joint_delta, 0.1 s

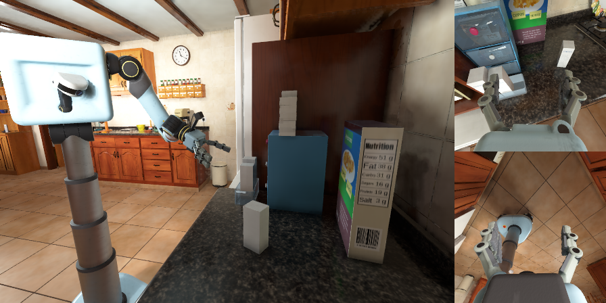R joints 30 0 86 0 -115 0, 516 -241 1029, 0 0 -100, 0 -100 0, 104. L joints -13 29 122 -18 -61 -135, 466 446 1090, 77 46 -44, 46 -88 -12, 104. Torso joints 632. Camera 1076 108 1257, -84 50 -21, 52 86 -3

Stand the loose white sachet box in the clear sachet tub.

R500501499501500500500 L613442424574480384500
